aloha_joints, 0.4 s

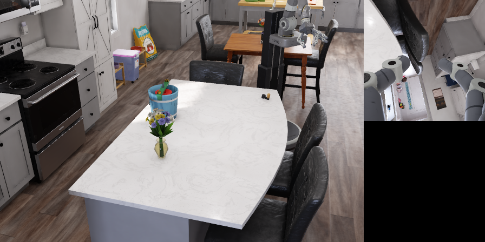R joints -8 6 -39 121 23 16 -97, 594 -280 412, 61 -29 -74, 66 69 28, 45, tips 0 -35 176, 30 122 159, 0 33 178, -30 124 157. Torso joints 957. Base. Camera 2613 -2449 1234, -78 42 -46, 48 88 -1
[-0.146, 0.103, -0.679, 2.103, 0.400, 0.273, -1.696, 0.30, 0.000, -0.035, 0.176, 0.030, 0.122, 0.159, 0.000, 0.033, 0.178, -0.030, 0.124, 0.157, 0.957, 0.000, 0.000, 0.000]

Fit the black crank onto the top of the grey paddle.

[-0.220, 0.107, -0.757, 2.107, 0.443, 0.274, -1.734, 0.30, 0.000, -0.035, 0.176, 0.030, 0.125, 0.156, 0.000, 0.033, 0.178, -0.030, 0.124, 0.157, 0.957, 0.020, 0.000, -0.015]
